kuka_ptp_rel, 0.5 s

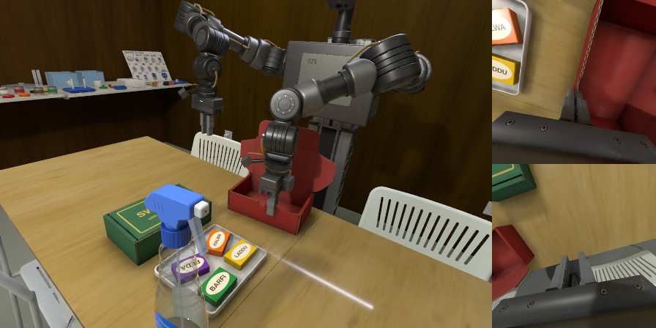R joints 116 37 -119 115 -70 14 -8, 483 -271 181, 0 0 -100, -12 -99 0, 18. L joints 98 0 -124 73 -59 17 -98, 582 63 54, 0 0 -100, -99 -10 0, 2. Torso joints 672. Base. Camera 1119 316 457, -76 -50 -42, -57 82 7

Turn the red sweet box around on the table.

L: PTP_REL {A1 -2.30, A2 8.67, A3 8.01, A4 11.46, A5 -6.14, A6 -9.11, A7 34.97}
L: GRIP(0.2)
